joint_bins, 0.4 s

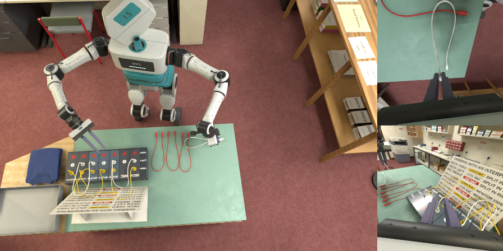R joints 91 46 -83 85 -68 40 -26, 655 -96 199, 50 71 -48, 82 -58 0, 26. L joints 118 59 -118 77 -95 102 -59, 473 533 119, -12 37 -92, -95 -32 0, 11. Torso joints 356. Base. Camera 962 401 1507, -37 -3 -93, -15 99 2

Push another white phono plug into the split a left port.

128 128 128 128 128 128 128 52 151 119 144 115 162 150 132 0 128 128 128 128
